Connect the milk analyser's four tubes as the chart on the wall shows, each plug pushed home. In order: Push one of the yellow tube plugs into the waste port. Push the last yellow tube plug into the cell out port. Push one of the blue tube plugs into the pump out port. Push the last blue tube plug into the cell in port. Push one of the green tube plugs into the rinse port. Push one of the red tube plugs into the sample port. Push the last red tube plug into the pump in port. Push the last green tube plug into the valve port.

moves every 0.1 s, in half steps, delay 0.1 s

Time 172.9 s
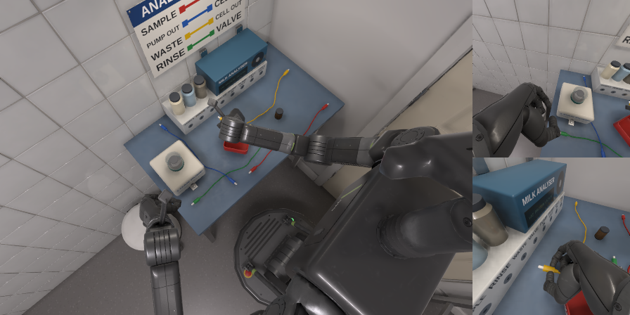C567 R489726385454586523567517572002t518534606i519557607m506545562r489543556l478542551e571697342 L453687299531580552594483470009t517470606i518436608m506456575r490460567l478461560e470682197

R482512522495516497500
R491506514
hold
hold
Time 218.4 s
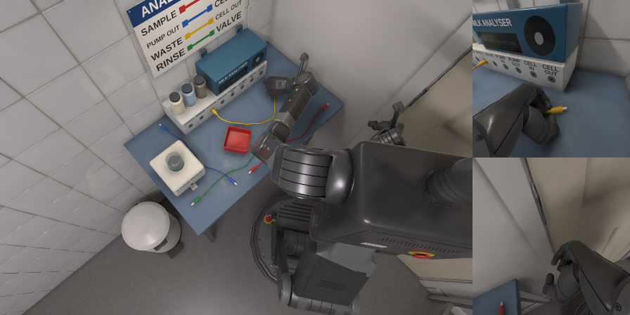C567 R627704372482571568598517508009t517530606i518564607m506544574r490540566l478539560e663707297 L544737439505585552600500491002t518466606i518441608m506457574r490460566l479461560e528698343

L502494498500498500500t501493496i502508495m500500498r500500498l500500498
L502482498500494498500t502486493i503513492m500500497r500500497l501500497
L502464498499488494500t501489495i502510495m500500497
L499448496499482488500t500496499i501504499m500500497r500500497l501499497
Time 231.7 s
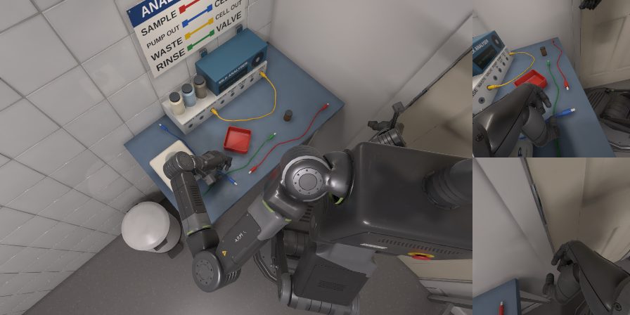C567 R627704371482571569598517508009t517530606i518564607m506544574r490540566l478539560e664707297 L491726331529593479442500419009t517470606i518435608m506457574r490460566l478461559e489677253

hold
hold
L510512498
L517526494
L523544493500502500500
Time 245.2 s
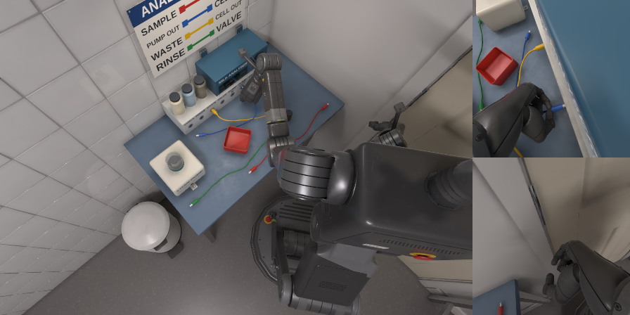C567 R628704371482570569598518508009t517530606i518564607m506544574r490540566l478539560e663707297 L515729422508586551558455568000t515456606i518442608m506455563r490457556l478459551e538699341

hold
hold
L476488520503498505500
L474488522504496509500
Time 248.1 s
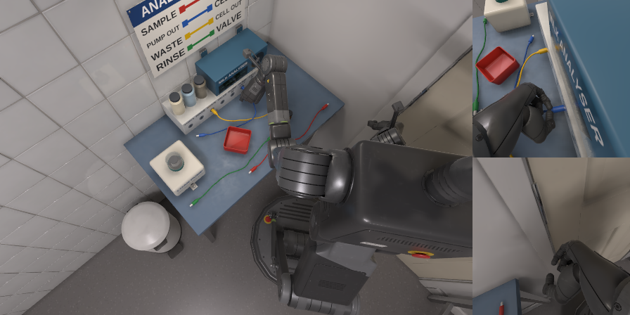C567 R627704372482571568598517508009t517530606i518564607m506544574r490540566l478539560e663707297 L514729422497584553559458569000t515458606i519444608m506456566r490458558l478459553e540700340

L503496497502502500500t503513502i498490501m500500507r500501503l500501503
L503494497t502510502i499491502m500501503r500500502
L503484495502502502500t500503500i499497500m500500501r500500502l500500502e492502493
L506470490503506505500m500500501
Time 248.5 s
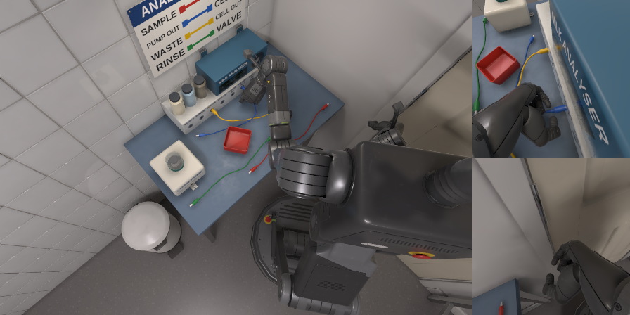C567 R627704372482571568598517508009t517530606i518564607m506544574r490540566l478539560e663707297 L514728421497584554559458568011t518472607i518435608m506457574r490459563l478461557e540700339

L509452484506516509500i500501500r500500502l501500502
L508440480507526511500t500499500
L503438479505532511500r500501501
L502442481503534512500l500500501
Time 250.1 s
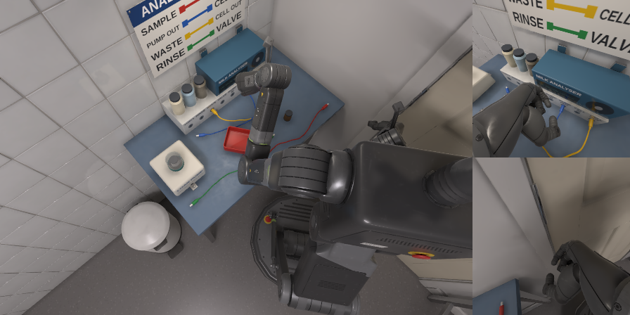C567 R627704372482571569598517508009t517530606i518564607m506544574r490540566l478539560e663707297 L516695410526581553596476490009t518470607i517435608m506456574r490460566l479461560e516703326

L498466490506538507500
L498468490506536507500
L498474492505530505500
L501480494505522505500
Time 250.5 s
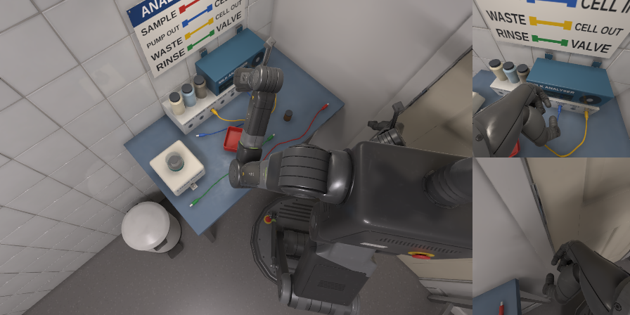C567 R627704372482571569598517508009t517530606i518564607m506544574r490540566l478539560e663707297 L515688408535580548592481465009t518470607i517435608m506456574r490460566l479461560e509702323

L502488498
hold
hold
hold
hold
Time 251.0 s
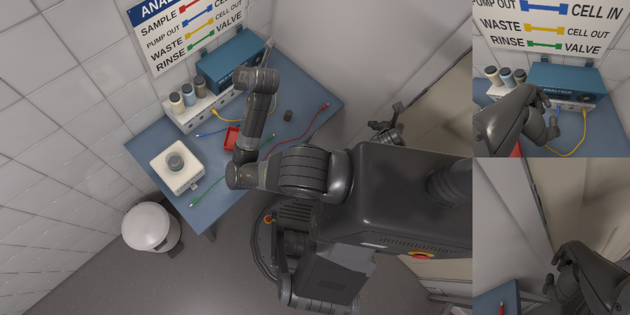C567 R627704372482571569598517508009t517530606i518564607m506544574r490540566l478539560e663707297 L515686407537580547589483458009t518470607i517435608m506456574r490460566l479461560e507702322

hold
hold
L502500502
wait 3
B500500502
B499502508
B499504517
B498505527
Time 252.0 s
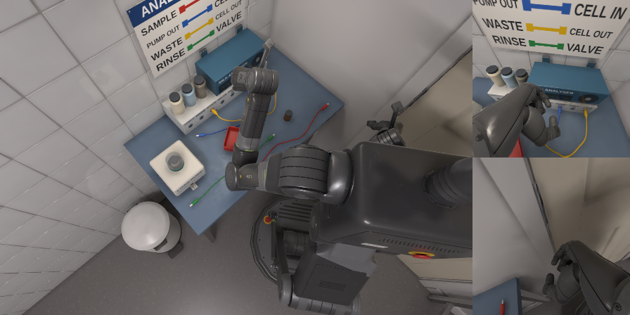C567 R625704372481571568598517510009t517530606i518564607m506544574r490540566l478539560e663707297 L513687406536580548590483460009t518470607i517435608m506456574r490460566l479461560e506702321

L500498500 B498507536
B497509545
B496510552
B495511558
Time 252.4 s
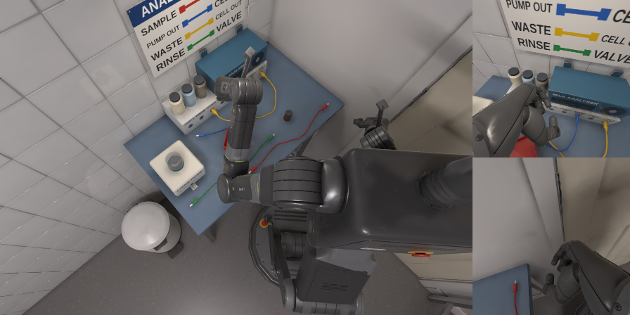C567 R612704375473571566596517521009t517530606i518564607m506544574r490540566l478539560e659707304 L497687396531580552594483471009t518470607i517435608m506456574r490460566l479461560e500702312

B495513565
B495514571
B494514575
B494515579
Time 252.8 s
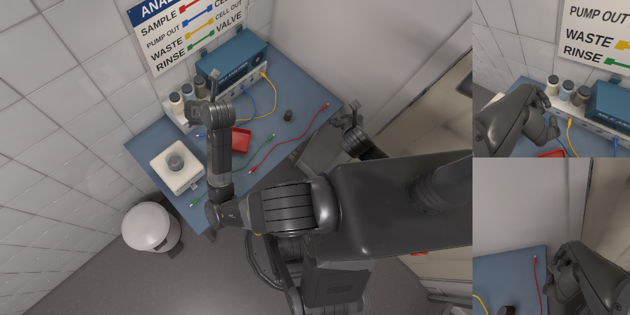C567 R588704376461571559590517539009t517530606i518564607m506544574r490540566l478539560e648707315 L471687374520580557598483490009t518470607i517435608m506456574r490460566l479461560e491702293

B494516581
B493516583
B493516583
B493516582
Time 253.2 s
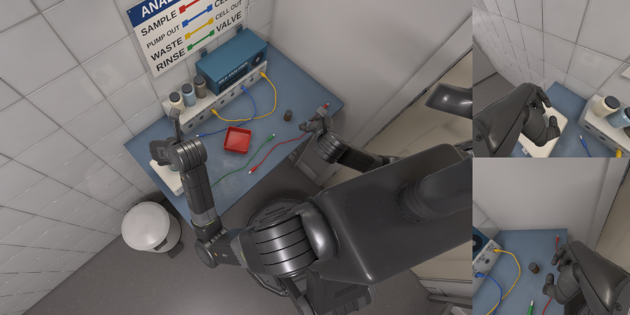C567 R560704371448571548578517560009t517530606i518564607m506544574r490540566l478539560e633707326 L447687340506580560598483514009t518470607i517435608m506456574r490460566l479461560e486702267

B494515580
B494515577
B495514574
B495513569
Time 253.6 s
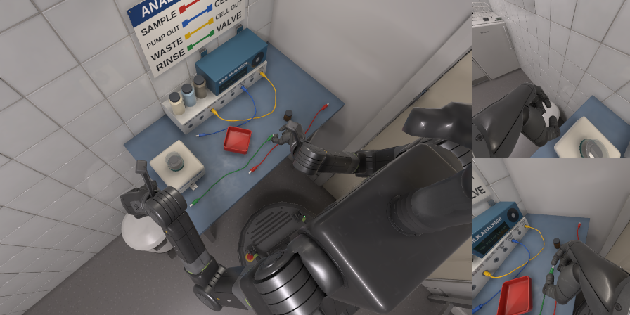C567 R534704359438571534562517577009t517530606i518564607m506544574r490540566l478539560e615707333 L431687303492580560592483536009t518470607i517435608m506456574r490460566l479461560e487702241

B495512564
B495511556
B496510549
B497508541
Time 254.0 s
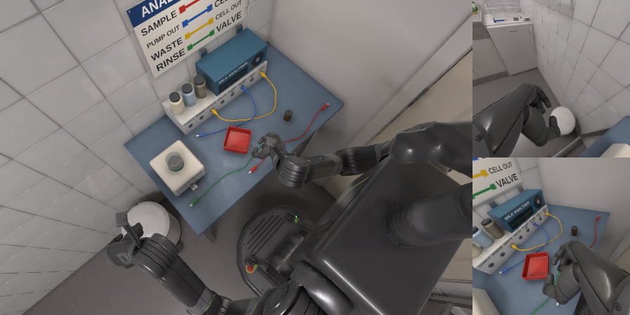C567 R516704346433571522547517587009t517530606i518564607m506544574r490540566l478539560e601707336 L426687272481580557584483552009t518470607i517435608m506456574r490460566l479461560e492702220

B498506533
B499504524
B499503514
hold
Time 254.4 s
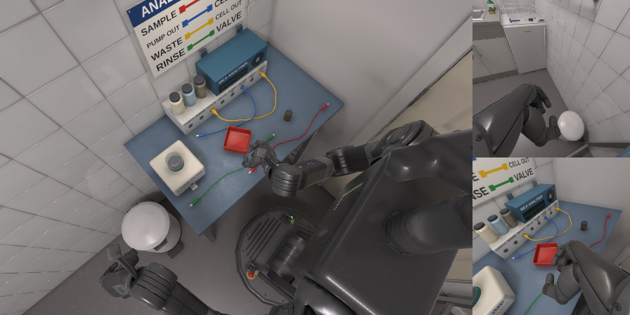C567 R509704339431571516539517591009t517530606i518564607m506544574r490540566l478539560e592707336 L425687257476580555579483559009t518470607i517435608m506456574r490460566l479461560e496702210

hold
hold
hold
hold
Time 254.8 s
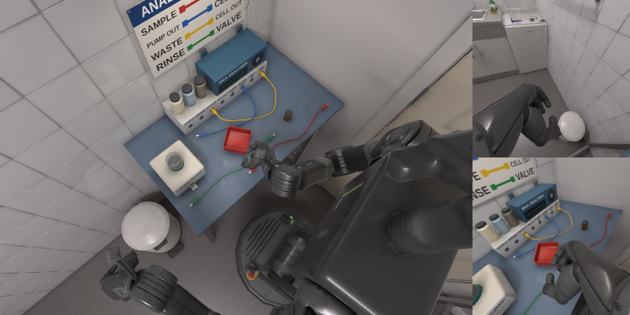C567 R508704339431571516538517591009t517530606i518564607m506544574r490540566l478539560e592707336 L425687257476580555578483560009t518470607i517435608m506456574r490460566l479461560e497702209

R499500504
R487504517501494496500e500500498
R471512537500486490500e498500500
R453520558500478484500
R440526573503474479500
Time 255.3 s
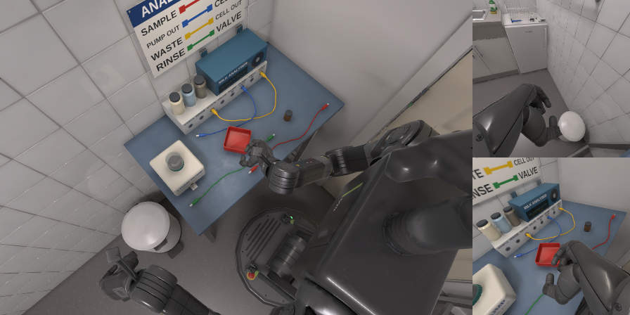C567 R506705341432573513535516592009t517530606i518564607m506544574r490540566l478539560e592707336 L425687257476580555578483560009t518470607i517435608m506456574r490460566l479461560e497702209

R434528580505472478500
R432530583505470476500e469470562
R432532583507470476500e465466563
R432532583507470476500e462462558
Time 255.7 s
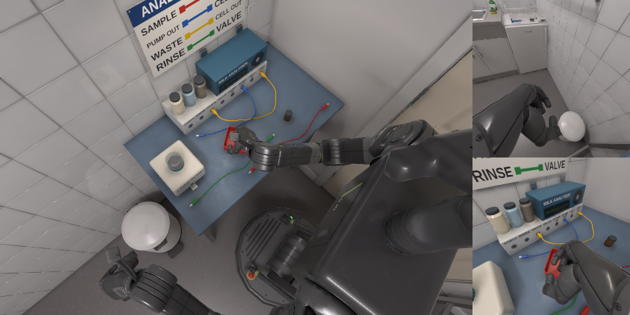C567 R494711355442582504520509598009t517530606i518564607m506544574r490540566l478539560e586703345 L425687257476580555578483560009t518470607i517435608m506456574r490460566l479461560e497702209

R434536580509472475500e459464548
R435538576509472477500e456464541
R450540558508478482500e463472527
R467534538505486487500
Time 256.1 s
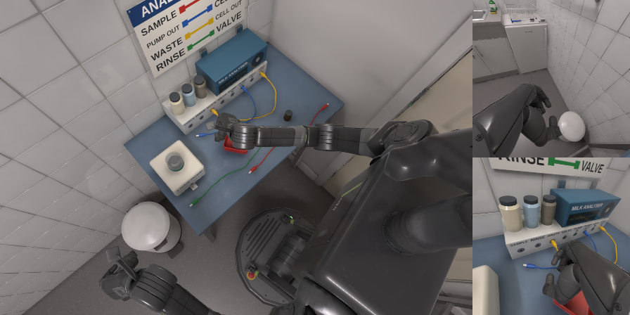C567 R481718371456590498501502600009t517530606i518564607m506544574r490540566l478539560e578696355 L425687257476580555578483560009t518470607i517435608m506456574r490460566l479461560e497702209

R485520518
R495506507502498498500
hold
hold
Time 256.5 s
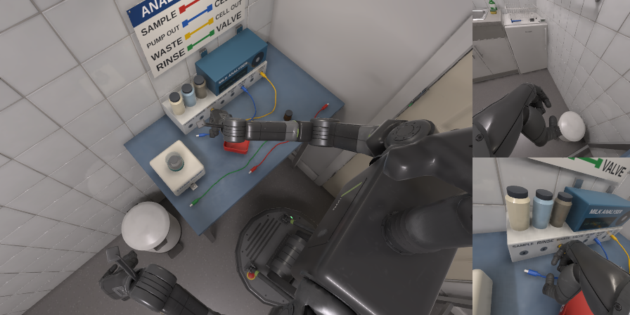C567 R477723376462593498495500600009t517530606i518564607m506544574r490540566l478539560e575693356 L425687257476580555578483560009t518470607i517435608m506456574r490460566l479461560e497701209

R502498500
hold
hold
R503498497
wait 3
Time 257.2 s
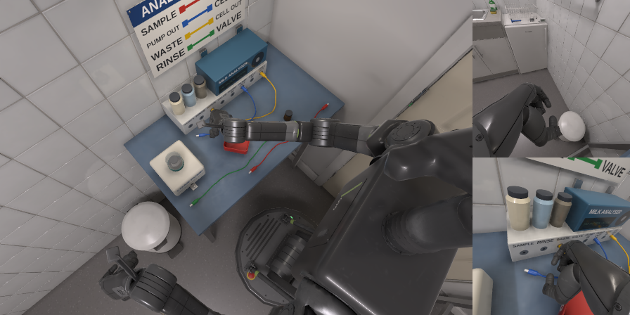C567 R477723375462593498495500600009t517530606i518564607m506544574r490540566l478539560e575693356 L425687257476580555578483560009t518470607i517435608m506456574r490460566l479461560e497702209

R496508501502498500500
R490520500504498499500
R484538500506498499500
R480548500508498498500
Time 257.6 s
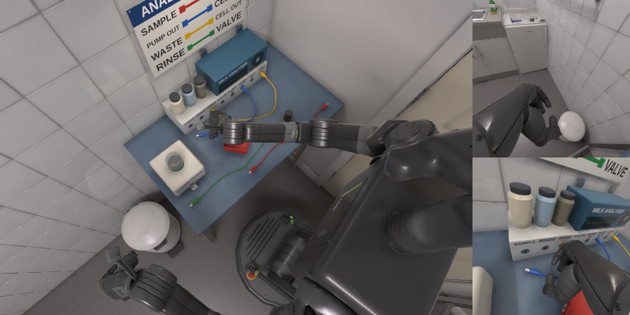C567 R476726375463593499494499600009t517530606i518564607m506544574r490540566l478539560e574694356 L425687257476580555578483560009t518470607i517435608m506456574r490460566l479461560e497702209

R480550500
R484546500504500499500
R492534500
R498522500502500500500
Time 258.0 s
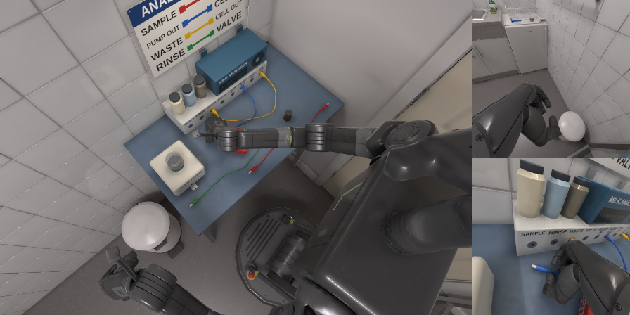C567 R472736375464593502494495600009t517530606i518564607m506544574r490540566l478539560e571694352 L425687257476580555578483560009t518470607i517435608m506456574r490460566l479461560e497702209

R500508502
hold
Rt501500501
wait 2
R502502502496500501500t500504501i501495500
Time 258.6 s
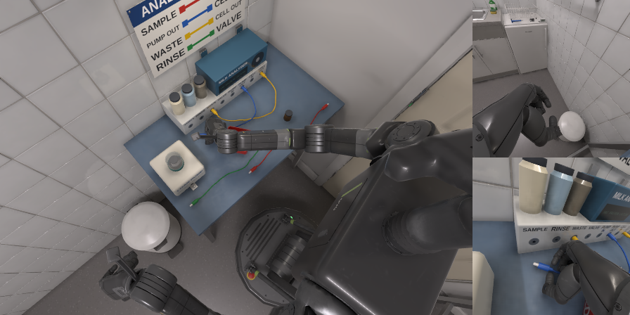C567 R472737375464593503494494600009t518530606i518564607m506544574r490540566l478539560e570695351 L425687257476580555578483560009t518470607i517435608m506456574r490460566l479461560e497701209

R502504502494500499500
R502504502494500499500
Rt499502500i500495500
hold
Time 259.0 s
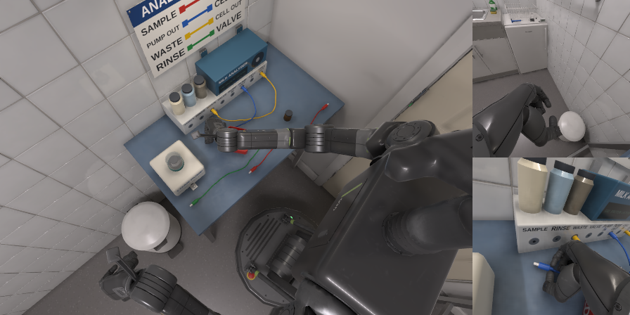C567 R472737375464593500493498600003t518534606i519559608m506544574r490540566l478539560e570695351 L425687257476580555578483560009t518470607i517435608m506456574r490460566l479461560e497701209

Rt499502500i500495500
Rt500502501i501495500
Rt500498501i500499500
Rt500502499i501497498m500500499r500500499l500500499
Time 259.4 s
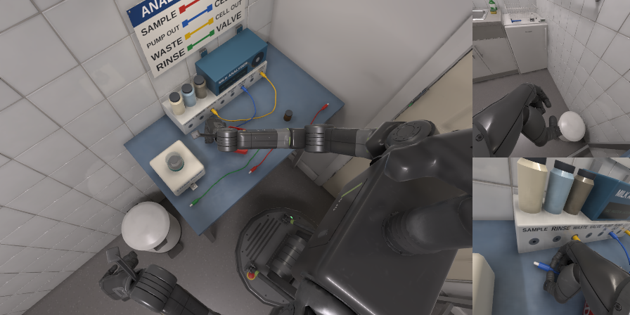C567 R471737375464593500494498600000t518535606i519555609m506544574r490540566l478539560e570695351 L425687257476580555578483560009t518470607i517435608m506456574r490460566l479461560e497702209

Rt500506496i501494495m500500497r500500497l501500497
Rt500508496i501493495
R505494503t501510495i502491495m500500497r500500497l501501497e504496509
R510482506500502502500m500500497r500500497l501501497
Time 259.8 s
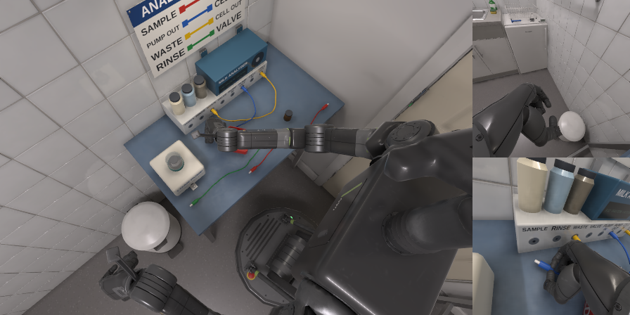C567 R472738375464593500494498600000t518536605i519553606m507544572r490540563l479539557e570695351 L425687257476580555578483560009t518470607i517435608m506456574r490460566l479461560e497702209

R518458515499506504500t501508497i501493497m500500497
R530436524497512505500t500504499i497496499m500500497r500500497l500500498
R545420537495518507500i497497499m500500497r500501497l500500498
R560418548493524508500i499495498m500500497l500500498
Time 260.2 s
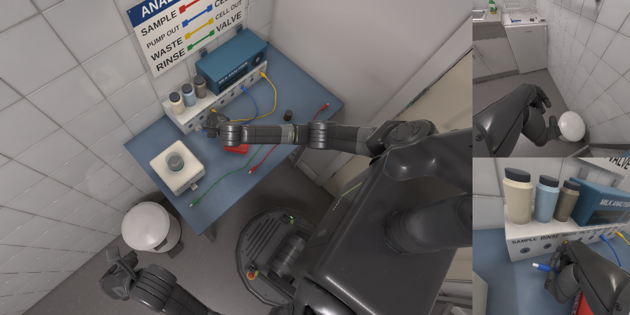C567 R475729379462592501499499600000t517537605i520553608m507544568r490540560l479540554e573694354 L425687257476580555578483560009t518470607i517435608m506456574r490460566l479461560e497702209

R572428558493530508500t501506498i501493497m500500497r500501497l500501498e540492532
R580442564493532506500t501507497i501492496m500500497e544492531
R588460573493534506500t502509496i502491495r500501498l500501499e549494526
R590474574493536506500t502510495i502490494m500501498l500501499e551498519
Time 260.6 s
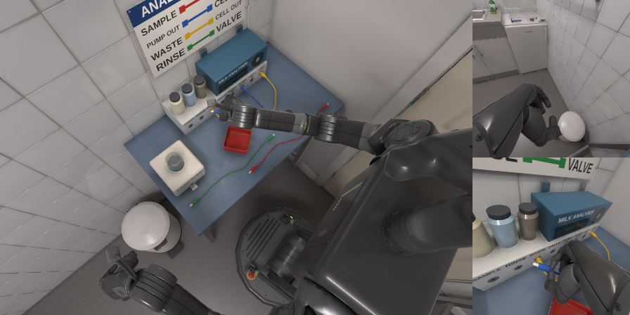C567 R489716390458591505519503598000t517537606i519553608m507544564r490541557l478541552e580693360 L425687257476580555578483560009t518470607i517435608m506456574r490460566l479461560e497702209

R593486576493538506500t502509496i502492495r500501499e553498517
R593492576493538506500t501506498i501495497r500501499e550498513
R592498574493538506500t501505498e552498511
R594500571493538506500r499501499e549498510
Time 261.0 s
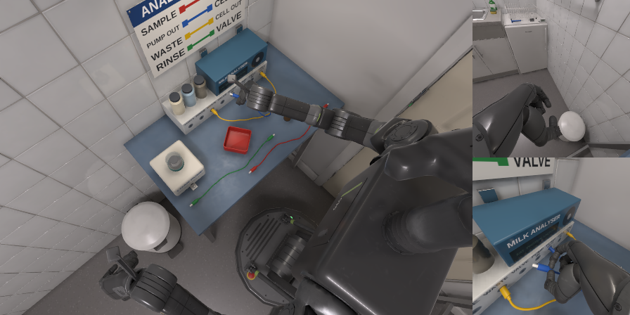C567 R507713405456589511542510590000t517537606i520553608m507545563r490542556l478542551e591692363 L425687257476580555578483560009t518470607i517435608m506456574r490460566l479461560e497702209

R593506567493538506500e546498506
R590518562493540504500e541500501
R574538555492538500500
R546562543491534496500
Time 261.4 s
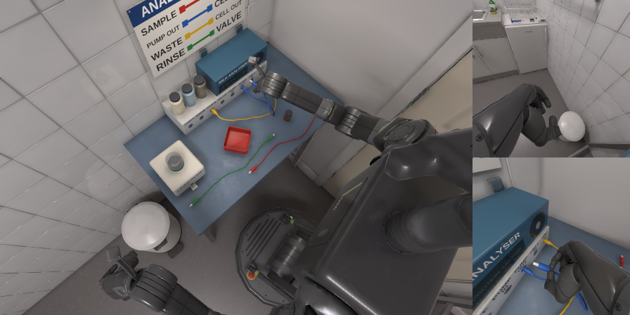C567 R525716418457588518564516575000t517537606i519553608m507545563r490543556l478542551e600692364 L425686257476580555578483560009t518470607i517435608m506456574r490460566l479461560e497702209

R521568530490526492500
R503556516492518492500t501506497
R497532507495510495500t501507497i501493496
Rt501505498i501494497
